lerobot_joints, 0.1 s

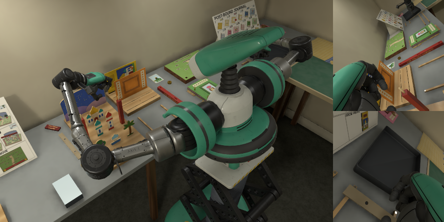R joints 30 100 -41 81 64 -63 87, 385 -731 50, 0 0 -100, 6 -100 0, 15, tips 17 26 106, 17 68 107, 6 43 74, -10 40 66, -21 39 60. L joints 83 77 -51 95 131 -82 -54, 477 290 261, 7 -25 -96, -23 94 -26, 17, tips 17 -24 107, 17 -69 108, 6 -43 74, -10 -41 66, -21 -39 60. Torso joints 195. Base. Camera -374 664 992, 56 -47 -68, -65 -76 0
{"right_j1.pos": 29.9, "right_j2.pos": 100.4, "right_j3.pos": -41.0, "right_j4.pos": 81.4, "right_j5.pos": 64.2, "right_j6.pos": -63.0, "right_j7.pos": 86.5, "right_grip.pos": 16, "right_thumb_x.pos": 16.9, "right_thumb_y.pos": 25.6, "right_thumb_z.pos": 106.3, "right_index_x.pos": 17.4, "right_index_y.pos": 68.0, "right_index_z.pos": 107.3, "right_middle_x.pos": 6.2, "right_middle_y.pos": 43.3, "right_middle_z.pos": 74.2, "right_ring_x.pos": -10.0, "right_ring_y.pos": 40.2, "right_ring_z.pos": 66.2, "right_little_x.pos": -21.3, "right_little_y.pos": 39.1, "right_little_z.pos": 59.8, "left_j1.pos": 83.1, "left_j2.pos": 76.6, "left_j3.pos": -50.8, "left_j4.pos": 95.1, "left_j5.pos": 131.1, "left_j6.pos": -81.9, "left_j7.pos": -53.7, "left_grip.pos": 18, "left_thumb_x.pos": 16.8, "left_thumb_y.pos": -24.2, "left_thumb_z.pos": 106.6, "left_index_x.pos": 16.9, "left_index_y.pos": -69.2, "left_index_z.pos": 107.8, "left_middle_x.pos": 6.4, "left_middle_y.pos": -43.4, "left_middle_z.pos": 73.7, "left_ring_x.pos": -9.9, "left_ring_y.pos": -40.6, "left_ring_z.pos": 66.3, "left_little_x.pos": -21.1, "left_little_y.pos": -38.7, "left_little_z.pos": 59.8, "t1.pos": 194.6, "forward.pos": 0.0, "left.pos": 0.0, "turn_left.pos": 0.0}

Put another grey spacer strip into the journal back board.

{"right_j1.pos": 30.0, "right_j2.pos": 98.2, "right_j3.pos": -39.3, "right_j4.pos": 79.1, "right_j5.pos": 62.8, "right_j6.pos": -65.7, "right_j7.pos": 87.3, "right_grip.pos": 16, "right_thumb_x.pos": 16.9, "right_thumb_y.pos": 25.2, "right_thumb_z.pos": 106.2, "right_index_x.pos": 17.1, "right_index_y.pos": 67.3, "right_index_z.pos": 107.3, "right_middle_x.pos": 6.1, "right_middle_y.pos": 43.7, "right_middle_z.pos": 74.2, "right_ring_x.pos": -10.1, "right_ring_y.pos": 40.3, "right_ring_z.pos": 65.8, "right_little_x.pos": -21.0, "right_little_y.pos": 39.1, "right_little_z.pos": 60.0, "left_j1.pos": 83.1, "left_j2.pos": 76.6, "left_j3.pos": -50.8, "left_j4.pos": 95.0, "left_j5.pos": 131.2, "left_j6.pos": -81.9, "left_j7.pos": -53.7, "left_grip.pos": 18, "left_thumb_x.pos": 16.8, "left_thumb_y.pos": -24.1, "left_thumb_z.pos": 106.6, "left_index_x.pos": 16.9, "left_index_y.pos": -69.2, "left_index_z.pos": 107.8, "left_middle_x.pos": 6.4, "left_middle_y.pos": -43.1, "left_middle_z.pos": 73.3, "left_ring_x.pos": -9.9, "left_ring_y.pos": -40.7, "left_ring_z.pos": 65.7, "left_little_x.pos": -20.8, "left_little_y.pos": -38.7, "left_little_z.pos": 59.8, "t1.pos": 194.7, "forward.pos": 0.0, "left.pos": 0.1, "turn_left.pos": 0.0}
